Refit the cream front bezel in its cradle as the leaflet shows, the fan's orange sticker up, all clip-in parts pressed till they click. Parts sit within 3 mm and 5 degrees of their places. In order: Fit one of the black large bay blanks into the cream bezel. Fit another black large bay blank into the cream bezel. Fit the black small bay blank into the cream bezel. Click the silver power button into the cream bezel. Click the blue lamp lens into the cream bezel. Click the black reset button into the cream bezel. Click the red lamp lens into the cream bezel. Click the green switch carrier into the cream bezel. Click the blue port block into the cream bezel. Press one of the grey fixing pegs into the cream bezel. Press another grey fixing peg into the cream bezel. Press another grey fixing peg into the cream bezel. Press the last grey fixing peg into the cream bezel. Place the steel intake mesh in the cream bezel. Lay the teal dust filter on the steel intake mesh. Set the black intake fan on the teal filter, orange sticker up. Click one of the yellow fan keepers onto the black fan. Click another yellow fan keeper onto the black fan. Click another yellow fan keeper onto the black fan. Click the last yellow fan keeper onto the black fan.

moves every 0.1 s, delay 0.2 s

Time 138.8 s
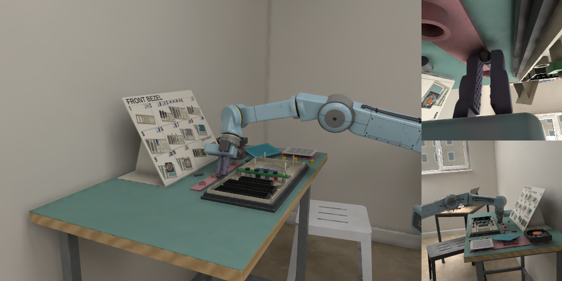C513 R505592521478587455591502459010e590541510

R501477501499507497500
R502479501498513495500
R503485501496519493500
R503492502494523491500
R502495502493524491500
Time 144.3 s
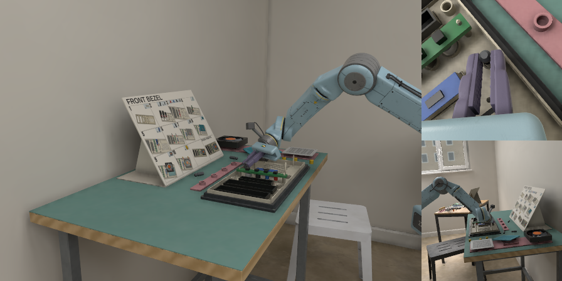C513 R524586530429552453445500583010e601512502

R500502500
R500498500
R500497500
hold
hold
hold
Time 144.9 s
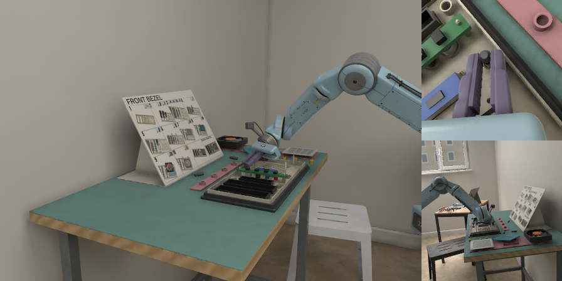C513 R524586530429553454445500583010e601511501

R500500500
R500501500500500500510
R500501500500500500507
hold
R501501500
R501500500
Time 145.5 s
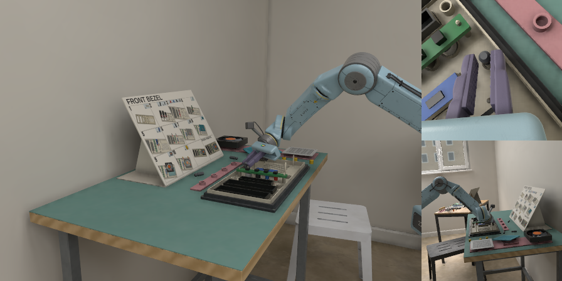C513 R524586530429553454445499583017e601511501

R500492501
R497483501
R490480501501501499503
R481484501502503497508
R468494501503505495500
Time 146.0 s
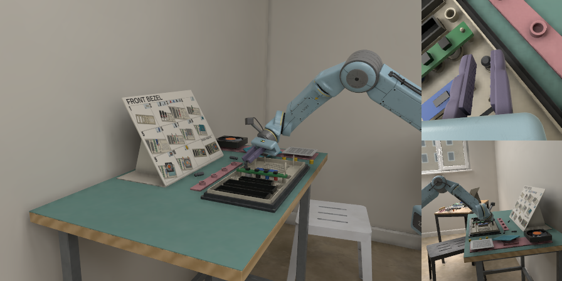C513 R523581530429554454445499584017e602510501

R458504501504506493505e479527488
R453509501504507492500e476536489
R453507501504508493500
R458505502504507494500
R462504501504506494500
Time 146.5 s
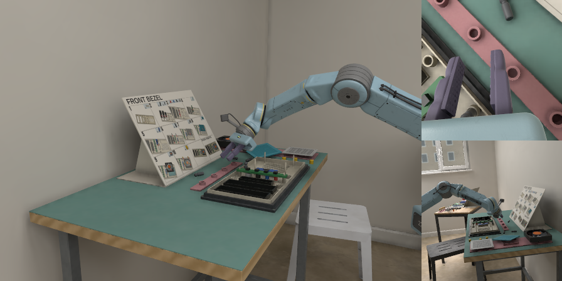C513 R503580531432564465454500589030e595520496

R473508501502504496500
R486514500501503498500
R495512501
hold
hold
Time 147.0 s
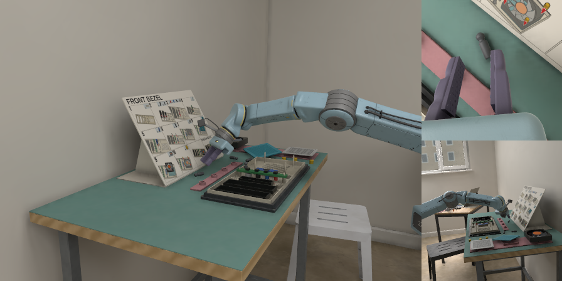C513 R488585531435571473461499592030e588537499

hold
R494507497500498500500
R488514494500497500500
R489518495
R494514497500499500486
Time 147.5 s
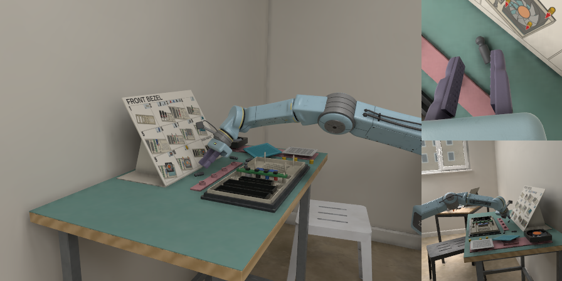C513 R486587530435571472460499592030e587540500

R498511497
R501507496
R502502496
hold
hold
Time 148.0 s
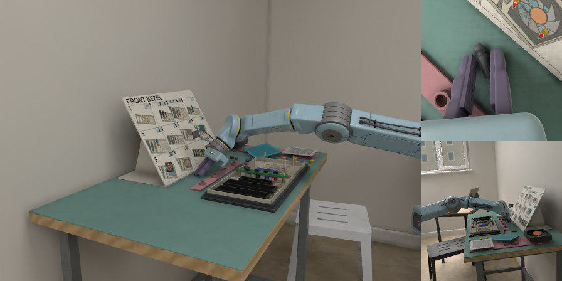C513 R484593528436571471459499591016e586547501

R500501500501500500484
hold
R500501500500500500500
hold
hold
